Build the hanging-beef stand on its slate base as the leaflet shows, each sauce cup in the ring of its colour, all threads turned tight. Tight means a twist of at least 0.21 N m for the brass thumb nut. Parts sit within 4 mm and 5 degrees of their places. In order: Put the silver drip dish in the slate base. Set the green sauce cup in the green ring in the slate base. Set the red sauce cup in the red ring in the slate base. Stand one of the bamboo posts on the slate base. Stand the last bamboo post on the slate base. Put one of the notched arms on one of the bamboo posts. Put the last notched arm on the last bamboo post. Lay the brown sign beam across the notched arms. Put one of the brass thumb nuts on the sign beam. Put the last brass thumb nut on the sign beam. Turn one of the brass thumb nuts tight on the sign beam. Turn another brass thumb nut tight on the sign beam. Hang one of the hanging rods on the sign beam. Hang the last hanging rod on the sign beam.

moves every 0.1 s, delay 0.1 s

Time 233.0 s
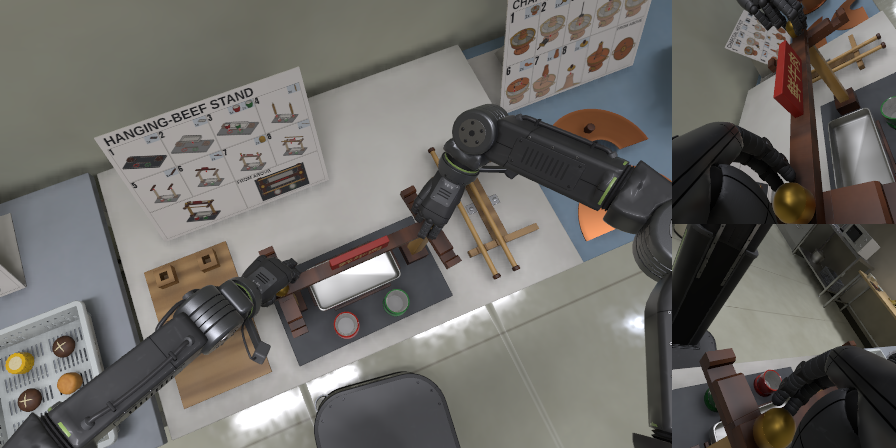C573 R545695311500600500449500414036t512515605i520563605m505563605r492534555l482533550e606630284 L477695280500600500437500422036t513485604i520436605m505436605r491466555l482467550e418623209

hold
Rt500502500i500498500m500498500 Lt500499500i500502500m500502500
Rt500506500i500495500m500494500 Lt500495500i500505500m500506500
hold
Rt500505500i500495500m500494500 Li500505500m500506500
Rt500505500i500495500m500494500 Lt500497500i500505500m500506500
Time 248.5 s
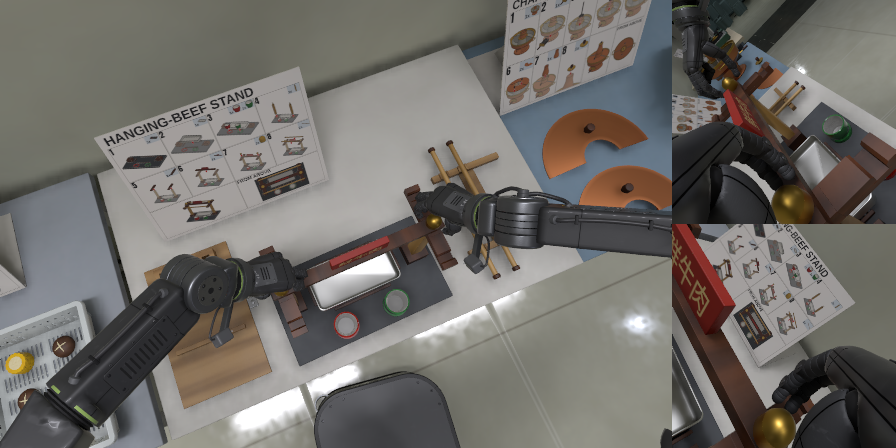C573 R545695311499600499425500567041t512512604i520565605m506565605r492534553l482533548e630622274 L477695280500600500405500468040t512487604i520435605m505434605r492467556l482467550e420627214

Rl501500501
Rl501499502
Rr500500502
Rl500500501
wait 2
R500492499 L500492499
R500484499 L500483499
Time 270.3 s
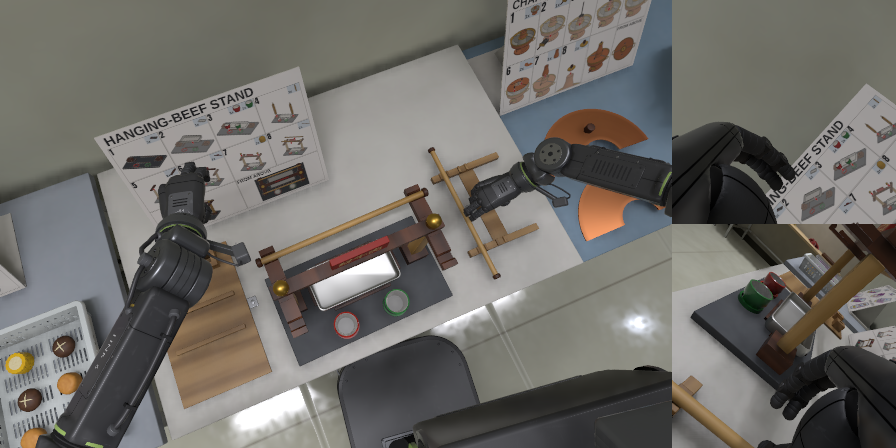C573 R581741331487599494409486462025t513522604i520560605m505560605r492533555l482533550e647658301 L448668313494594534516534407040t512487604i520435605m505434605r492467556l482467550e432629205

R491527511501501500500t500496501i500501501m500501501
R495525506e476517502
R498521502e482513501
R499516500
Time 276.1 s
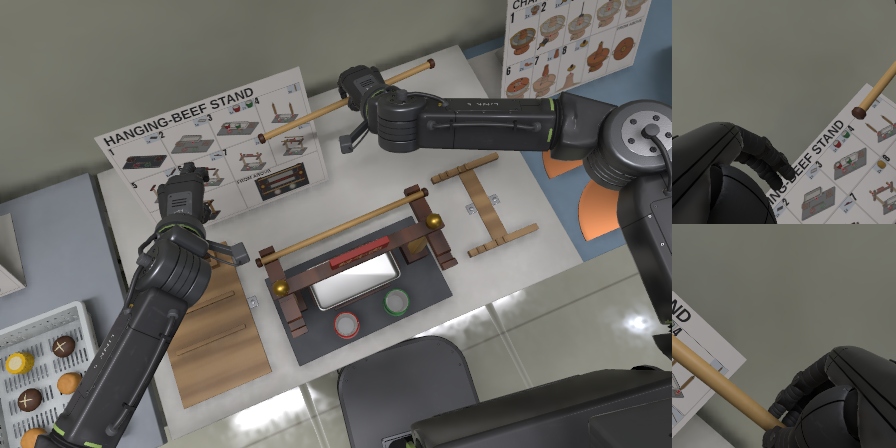C573 R506678362489596525460473588007t512532605i517551606m503552606r492534556l482533550e594629314 L448668313494594534516534407040t512487604i520435605m505434605r492467556l482467550e432630205

hold
hold
hold
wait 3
B497500500
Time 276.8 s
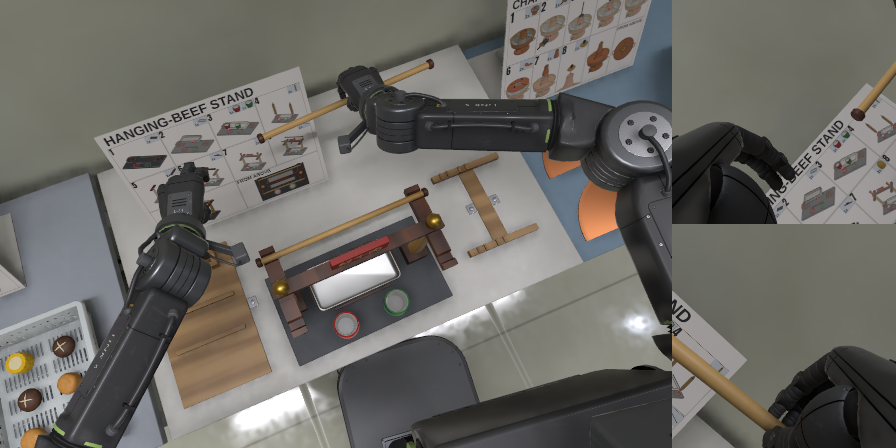C573 R506678362490596525460473588007t512532605i517551606m503552606r492534556l482533550e594629314 L448668313494594534516534407040t512487604i520435605m505434605r492467556l482467550e432630205

R502499499 B490501500
B480503500
B468504500
B458505499
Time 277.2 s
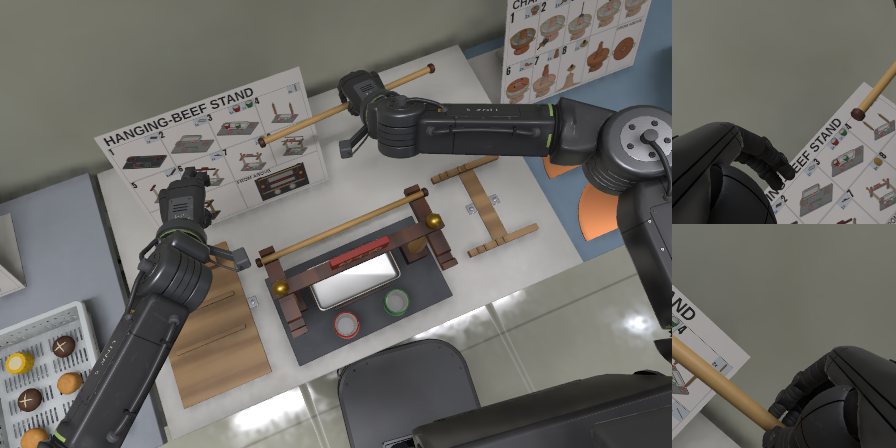C573 R507679359490596525461473588007t512532605i517551606m503552606r492534556l482533550e595629310 L449669310494594534516534407040t512487604i520435605m505434605r492467556l482467550e433630200

B450506499
B443506500
B438507500
B436507499
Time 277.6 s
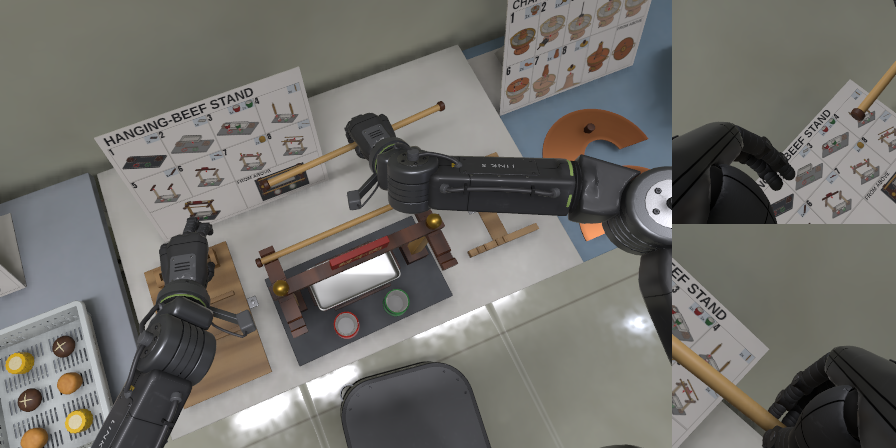C573 R511678333490596525461473588007t512532605i517551606m503552606r492534556l482533550e599629282 L452668285494594534516535407040t512487604i520435605m505434605r492467556l482467550e437630172

B435508499
B435508500
B437507500
B442506499
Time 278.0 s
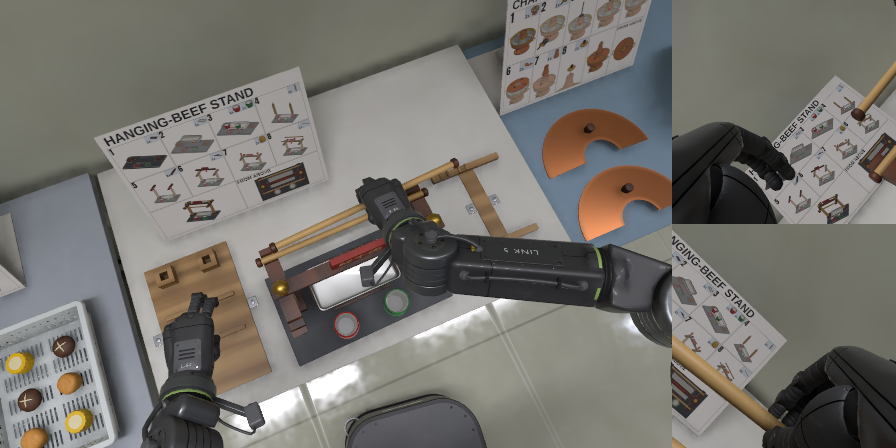C573 R515678305490596525461473588007t512532605i517551606m503552606r492534556l482533550e603629254 L456668257494594534515535407040t512487604i520435605m505434605r492467556l482467550e440630145

B449506499
B457505500
B466504500
B476503500
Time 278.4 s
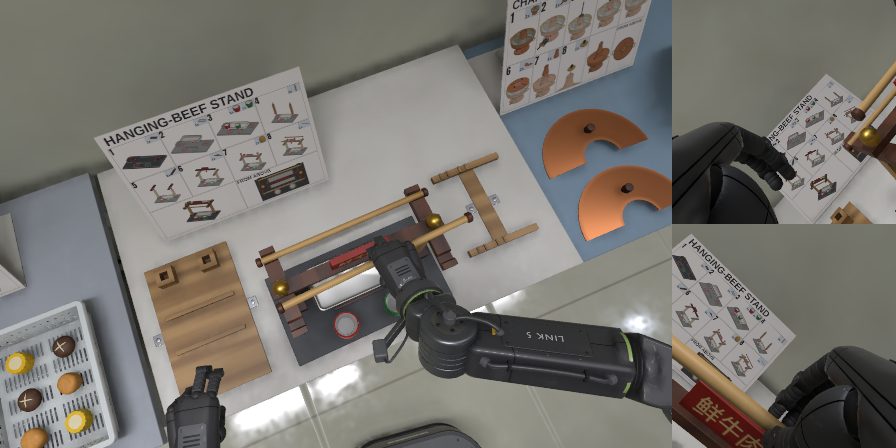C573 R518677286490596526461472588007t512532605i517551606m503552606r492534556l482533550e605629238 L460668237494594534515535407040t512487604i520435605m505434605r492467556l482467550e443629130

B487502500
hold
hold
hold
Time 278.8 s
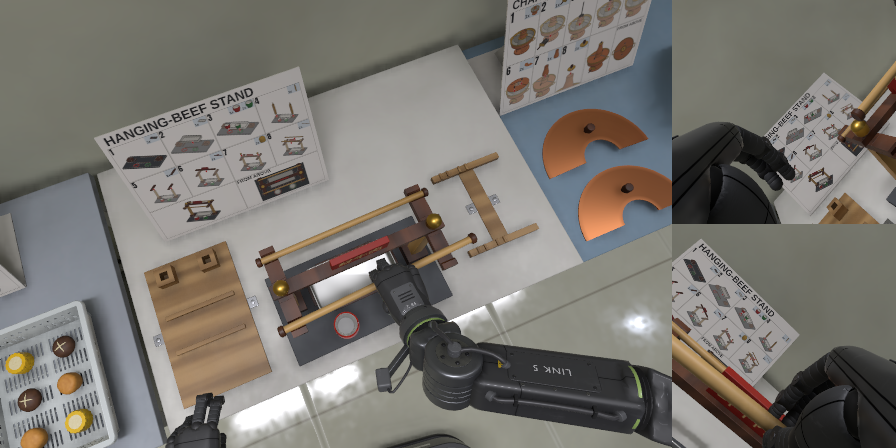C573 R519678279490596526461472588007t512532605i517551606m503552606r492534556l482533550e606629231 L460668231494594534515535407040t512487604i520435605m505434605r492467556l482467550e443629123

hold
R502497496
hold
hold
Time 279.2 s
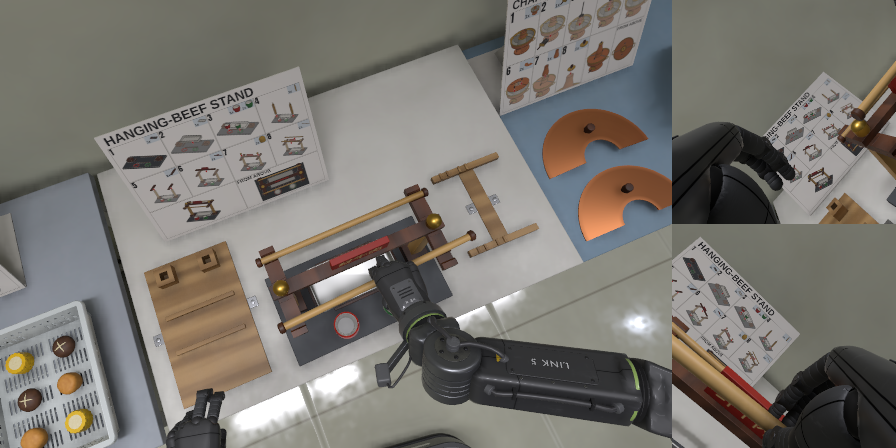C573 R519678280490596525461473588007t512532605i517551606m503552606r492534556l482533550e606629232 L460668231494594534515535407040t512487604i520435605m505434605r492467556l482467550e443630122

hold
hold
hold
hold
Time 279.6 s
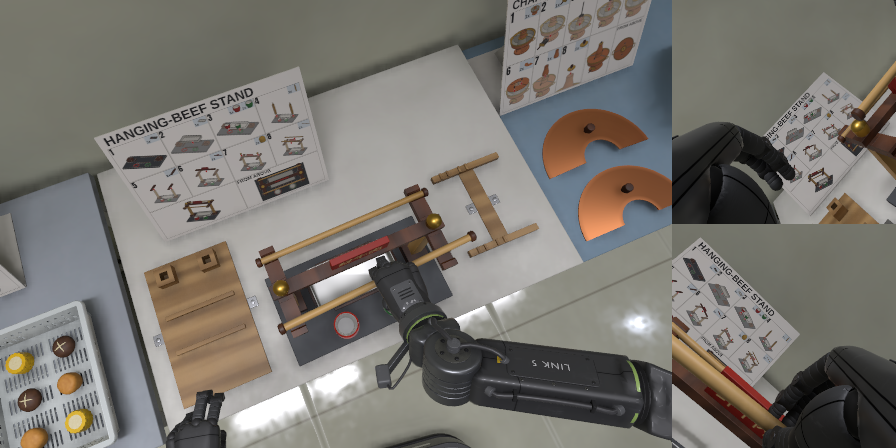C573 R519678280490596525461473588007t512532605i517551606m503552606r492534556l482533550e606629232 L460668231494594534515534407040t512487604i520435605m505434605r492467556l482467550e443630123

hold
R501506499
R501515499500501500500
R501524499500501501500
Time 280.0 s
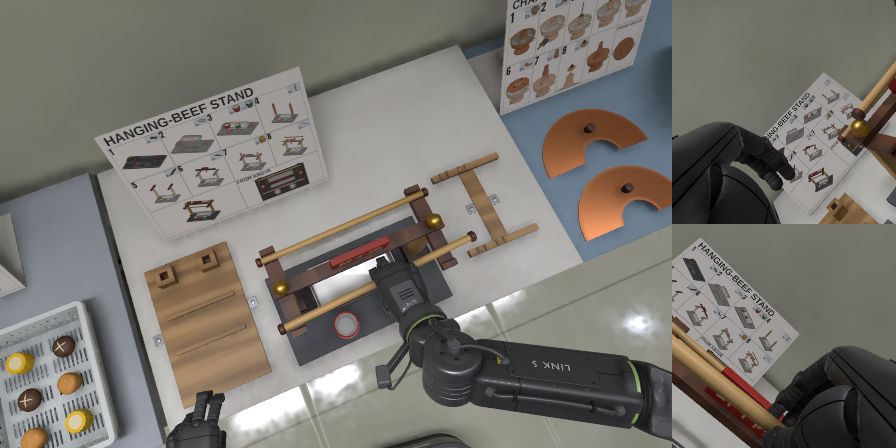C573 R519679280490596525461473588007t512532605i517551606m503552606r492534556l482533550e606630232 L460668231494594534515535407040t512487604i520435605m505434605r492467556l482467550e443630123

R501529499500502501500
R501530499
R500528499500501501500
R500524499500501501500
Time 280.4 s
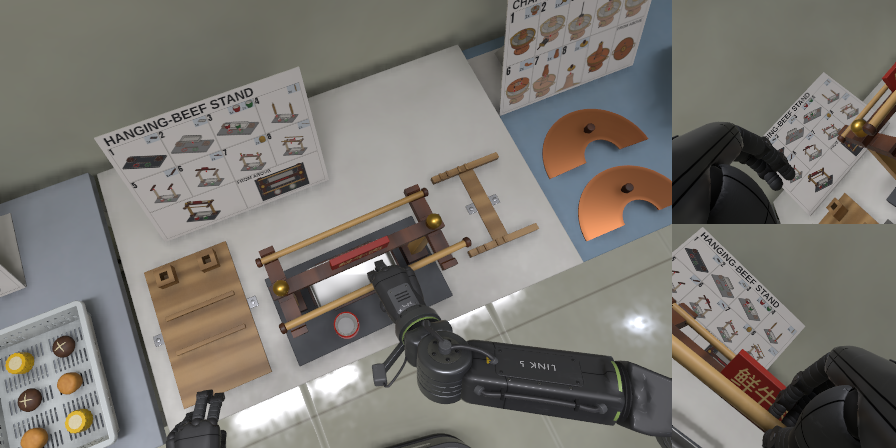C573 R518688280490596525463473589007t512532605i517551606m503552606r492534556l482533550e605636231 L460668231494594534515534407040t512487604i520435605m505434605r492467556l482467550e443630123

R501519499e494510498
R502512499
R502506499
hold
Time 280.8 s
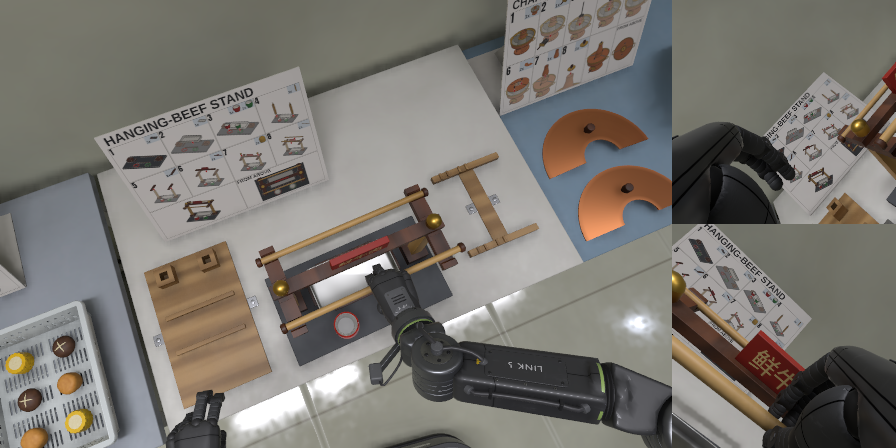C573 R518694280489596525464472589007t512532605i517551606m503552606r492534556l482533550e604639231 L460668231494594534515534407040t512487604i520435605m505434605r492467556l482467550e443630123

hold
R501499499
hold
R501500499
R501502499500501500500
R501504499
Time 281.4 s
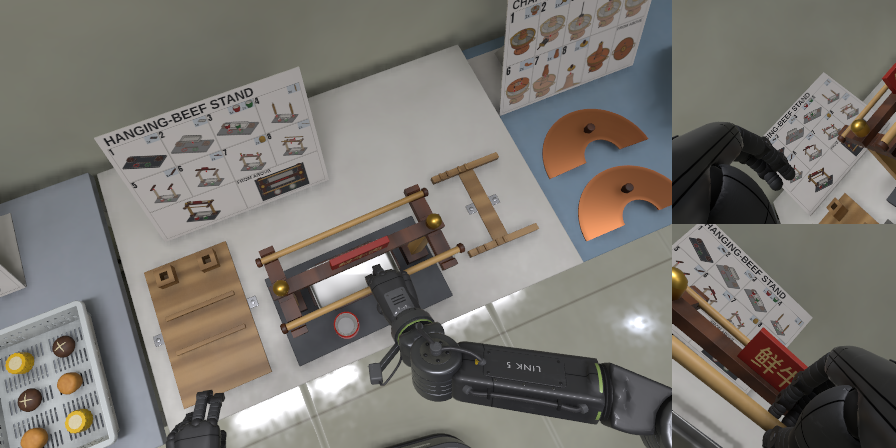C573 R518695280489596525464472589007t512532605i517551606m503552606r492534556l482533550e603639230 L460668231494594534515534407040t512487604i520435605m505434605r492467556l482467550e443630123

R501505499
R501506499
R501506499
R501506500
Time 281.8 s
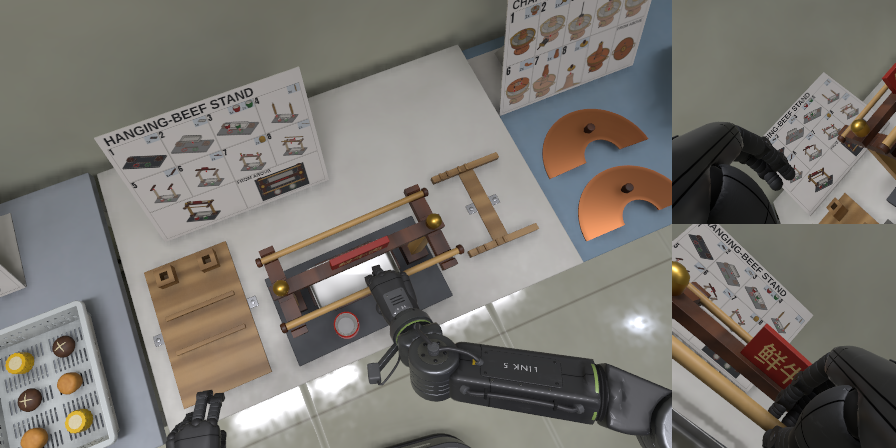C573 R518697280489596525464473589007t512532605i517551606m503552606r492534556l482533550e603640230 L460668231494594534515534407040t512487604i520435605m505434605r492467556l482467550e443630123

R502506500
R502506499
R502506499
R501506499
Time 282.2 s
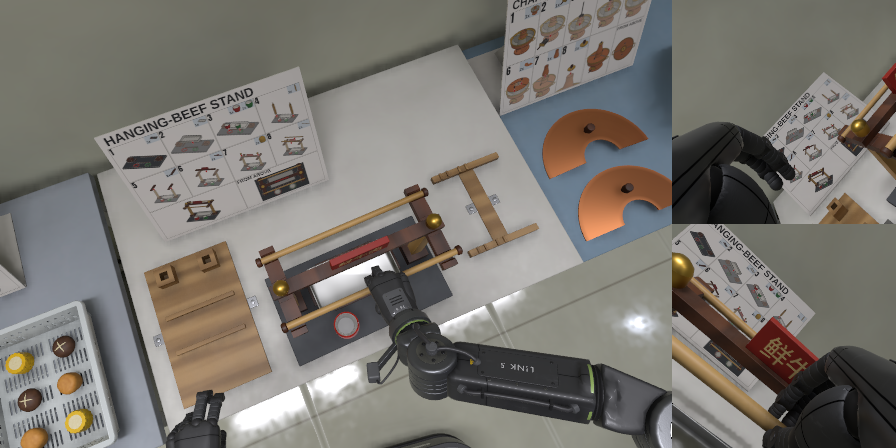C573 R518699280489596525464472589007t512532605i517551606m503552606r492534556l482533550e602641230 L460668231494594534515534407040t512487604i520435605m505434605r492467556l482467550e443630123

R501506499
R501506499
R502505499
R502504499
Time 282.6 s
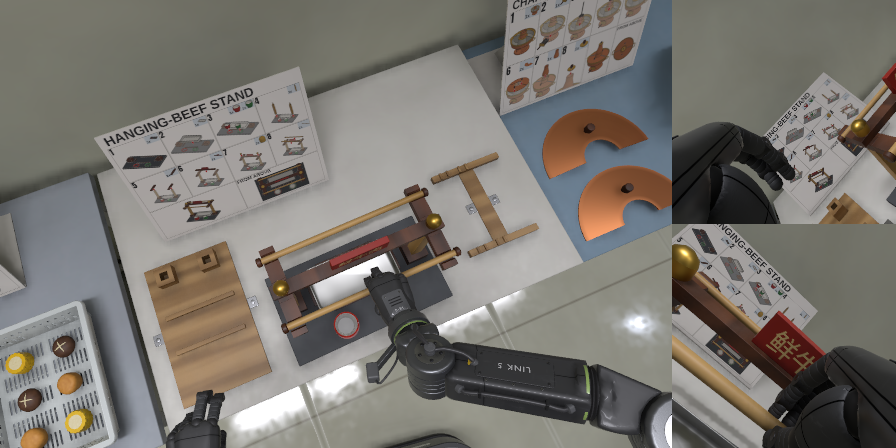C573 R518701280489596525464473589007t512532605i517551606m503552606r492534556l482533550e602643230 L460668231494594534515534407040t512487604i520435605m505434605r492467556l482467550e443630123

hold
hold
R501500499
hold
R501500499499500500500
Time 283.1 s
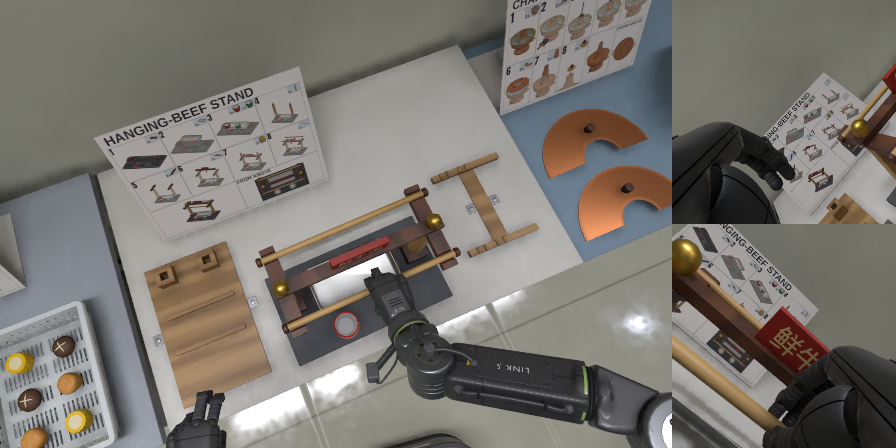C573 R518702280489596526464472589007t511532605i517551606m503552606r492534556l482533550e602644229 L460668231494594534515535407040t512487604i520435605m505434605r492467556l482467550e443630123

hold
hold
hold
Rt497493500i500505500m500506500
Rt497491500m500505499
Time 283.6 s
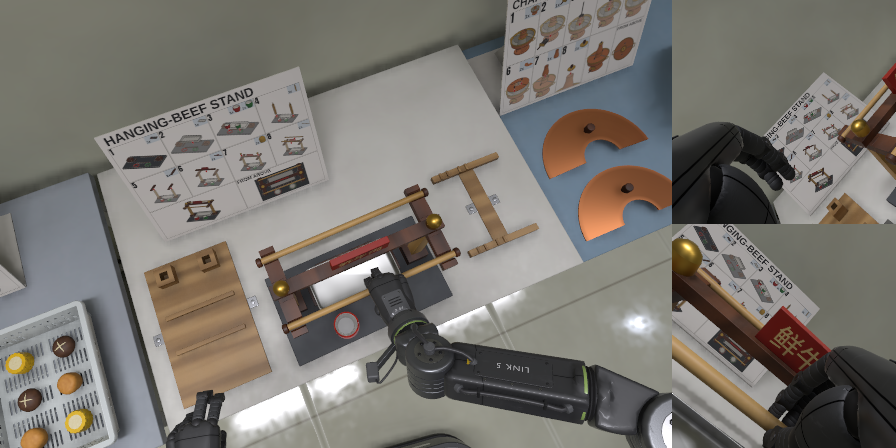C573 R518702280489596525464473590007t511532605i517551606m503552606r492534556l482533550e602644229 L460668231494594534515535407040t512487604i520435605m505434605r492467556l482467550e443630123

Rt498492499i499505500m500505499
Rt499490500i499505500m500506500
Rt498490499i500505499
Rt498494499
